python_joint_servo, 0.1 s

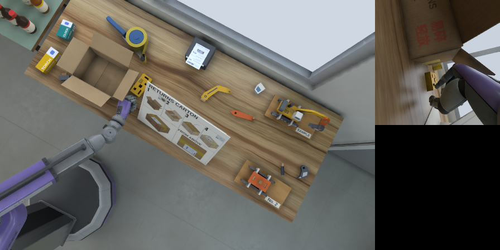R joints 27 65 149 90 -26 -140, 759 -257 34, 58 -35 -74, 77 52 36, 6, tips 15 29 122, 15 66 123, 6 36 87, -9 32 78, -18 32 70. Torso joints 694. Base. Camera 641 -604 1416, 10 4 -99, 45 -89 1
arm.servo_j([0.464, 1.140, 0.149, 1.574, -0.459, -2.444])
arm.gripper.move(0.006)
arm.move_thumb(0.015, 0.029, 0.122)
arm.move_index(0.015, 0.066, 0.123)
arm.move_middle(0.006, 0.036, 0.087)
arm.move_ring(-0.009, 0.032, 0.078)
arm.move_little(-0.018, 0.032, 0.070)
torso.move(0.694)
base.move(0.000, 0.000, 0.000)

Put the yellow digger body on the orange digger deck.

arm.servo_j([0.447, 1.155, 0.170, 1.559, -0.445, -2.417])
arm.gripper.move(0.007)
arm.move_index(0.015, 0.065, 0.123)
arm.move_little(-0.017, 0.033, 0.071)
